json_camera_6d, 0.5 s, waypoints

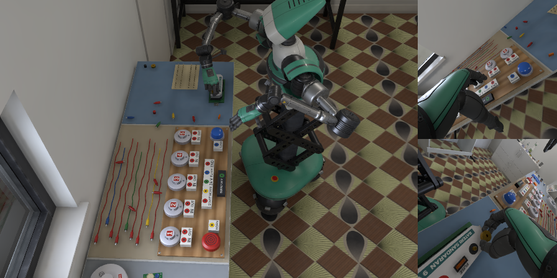R 27 -254 2164, 3 63 78, 32 73 -61, 18, tips 15 31 123, 24 64 125, 6 65 125, -10 40 58, -21 41 53. L 160 -59 1762, 3 64 77, 100 2 -6, 96, tips 15 12 123, 21 -106 124, 4 -106 125, -13 -107 122, -28 -104 102. Base. Camera 1563, -4 -64 -77
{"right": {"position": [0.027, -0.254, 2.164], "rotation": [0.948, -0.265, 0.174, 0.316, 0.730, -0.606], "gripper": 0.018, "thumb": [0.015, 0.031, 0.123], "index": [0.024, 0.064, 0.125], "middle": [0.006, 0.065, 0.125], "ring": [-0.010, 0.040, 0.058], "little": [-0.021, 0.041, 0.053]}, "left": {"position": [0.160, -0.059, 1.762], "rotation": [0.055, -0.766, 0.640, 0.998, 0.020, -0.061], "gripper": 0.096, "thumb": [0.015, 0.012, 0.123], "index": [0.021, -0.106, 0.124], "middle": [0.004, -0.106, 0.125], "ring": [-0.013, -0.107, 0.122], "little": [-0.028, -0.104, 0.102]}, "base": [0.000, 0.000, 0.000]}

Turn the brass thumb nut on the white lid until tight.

{"right": {"position": [0.028, -0.253, 2.164], "rotation": [0.874, 0.352, -0.336, -0.484, 0.689, -0.540], "gripper": 0.003, "thumb": [0.017, 0.044, 0.120], "index": [0.023, 0.058, 0.123], "middle": [0.006, 0.056, 0.122], "ring": [-0.010, 0.041, 0.057], "little": [-0.022, 0.042, 0.051]}, "left": {"position": [0.160, -0.059, 1.762], "rotation": [0.055, -0.766, 0.641, 0.998, 0.020, -0.062], "gripper": 0.096, "thumb": [0.015, 0.012, 0.123], "index": [0.021, -0.106, 0.124], "middle": [0.004, -0.106, 0.125], "ring": [-0.013, -0.107, 0.122], "little": [-0.028, -0.104, 0.102]}, "base": [0.000, 0.000, 0.000]}
